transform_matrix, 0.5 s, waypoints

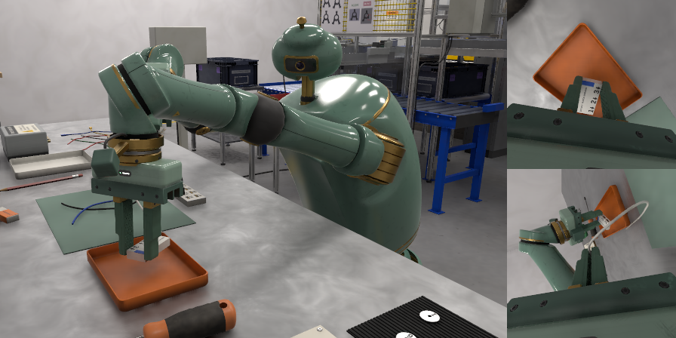R 651 259 168, 24 87 -43, -9 -42 -90, 3. L 714 455 46, 6 6 -100, 72 -70 0, 29. Camera 775 1032 322, -35 -89 -29, -93 37 0
right matrix: 0.966 -0.089 0.241 0.651 -0.256 -0.418 0.872 0.259 0.023 -0.904 -0.427 0.168; gripper: 0.003
left matrix: 0.693 0.719 0.057 0.714 0.716 -0.695 0.057 0.455 0.081 0.002 -0.997 0.046; gripper: 0.029

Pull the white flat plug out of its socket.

right matrix: 0.966 -0.089 0.242 0.651 -0.257 -0.417 0.872 0.259 0.024 -0.904 -0.426 0.168; gripper: 0.000
left matrix: 0.692 0.719 0.060 0.717 0.716 -0.695 0.066 0.458 0.090 -0.003 -0.996 0.039; gripper: 0.000
